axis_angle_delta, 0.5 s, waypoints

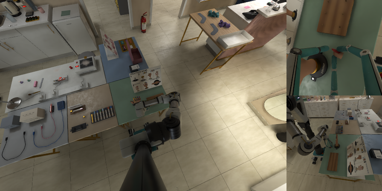R 362 -166 66, 40 -33 -85, -83 26 -49, 23, tips 0 -23 199, 14 6 201, -13 8 201. Base. Camera 29 -30 1234, 38 -13 -92, -34 -94 0

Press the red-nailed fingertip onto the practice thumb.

position: -3.4 11.4 -1.5; rotation: -0.13 -0.85 -0.51 25.0; gripper: 0.7; index: -1.4 -0.2 -0.4; middle: 1.3 -0.2 -0.4
base: 0.0 0.0 0.0
